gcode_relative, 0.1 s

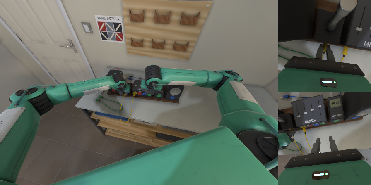R 501 -205 186, 34 -16 -93, -42 -91 0, 31. L 645 -51 65, 30 -14 -94, -43 -90 0, 14. Base. Camera 129 -22 635, 64 -18 -74, -28 -96 0

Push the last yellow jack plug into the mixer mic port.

T2 G91 G1 X0.6 Y-0.2 Z0.0 A0.0 B0.0 C0.0 S0.0
